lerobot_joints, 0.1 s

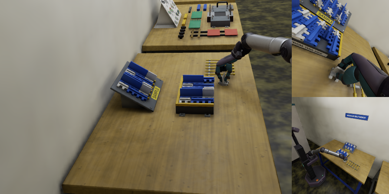R joints 68 61 3 39 31 60 -64, 429 -614 29, 0 0 -100, 97 -25 0, 1, tips 15 38 124, 24 54 125, 6 55 125, -10 40 61, -21 40 55. Torso joints 530. Base. Camera 471 1023 766, 20 -87 -45, -98 -18 -8
{"j1.pos": 67.9, "j2.pos": 60.8, "j3.pos": 2.5, "j4.pos": 39.0, "j5.pos": 31.2, "j6.pos": 59.8, "j7.pos": -63.8, "grip.pos": 1, "thumb_x.pos": 15.0, "thumb_y.pos": 38.3, "thumb_z.pos": 123.8, "index_x.pos": 23.6, "index_y.pos": 54.1, "index_z.pos": 125.3, "middle_x.pos": 5.8, "middle_y.pos": 55.3, "middle_z.pos": 124.7, "ring_x.pos": -9.5, "ring_y.pos": 40.3, "ring_z.pos": 60.7, "little_x.pos": -20.6, "little_y.pos": 39.7, "little_z.pos": 54.5, "t1.pos": 530.2, "forward.pos": 0.0, "left.pos": 0.0, "turn_left.pos": 0.0}

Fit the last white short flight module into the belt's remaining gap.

{"j1.pos": 67.9, "j2.pos": 60.7, "j3.pos": 2.5, "j4.pos": 38.7, "j5.pos": 31.2, "j6.pos": 60.1, "j7.pos": -63.6, "grip.pos": 0, "thumb_x.pos": 17.0, "thumb_y.pos": 51.7, "thumb_z.pos": 118.9, "index_x.pos": 22.6, "index_y.pos": 47.4, "index_z.pos": 122.8, "middle_x.pos": 5.6, "middle_y.pos": 49.9, "middle_z.pos": 121.7, "ring_x.pos": -9.6, "ring_y.pos": 40.3, "ring_z.pos": 58.2, "little_x.pos": -20.5, "little_y.pos": 39.7, "little_z.pos": 52.9, "t1.pos": 530.2, "forward.pos": 0.0, "left.pos": -0.1, "turn_left.pos": 0.0}
